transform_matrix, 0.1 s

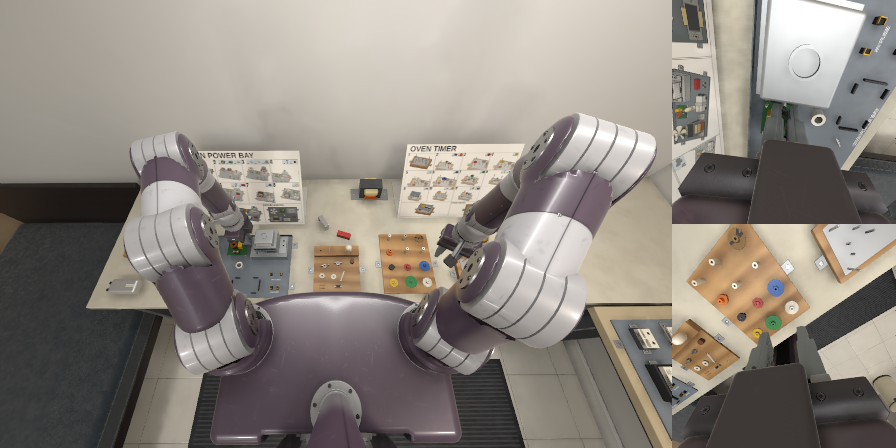R 309 -329 208, 1 0 -100, -47 -88 -1, 32. L 418 318 95, 0 0 -100, -100 0 0, 8. Base. Camera 32 0 902, 48 0 -87, -1 -100 0
right matrix: 0.882 -0.472 0.006 0.309 -0.472 -0.882 0.003 -0.329 0.004 -0.005 -1.000 0.208; gripper: 0.032
left matrix: -0.005 -1.000 0.002 0.418 -1.000 0.005 0.000 0.318 0.000 -0.002 -1.000 0.095; gripper: 0.008
base: 0.000 0.000 0.000

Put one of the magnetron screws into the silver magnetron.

right matrix: 0.882 -0.472 0.006 0.309 -0.472 -0.882 0.002 -0.329 0.004 -0.005 -1.000 0.208
left matrix: -0.005 -1.000 0.002 0.416 -1.000 0.005 0.002 0.314 -0.002 -0.002 -1.000 0.093; gripper: 0.000
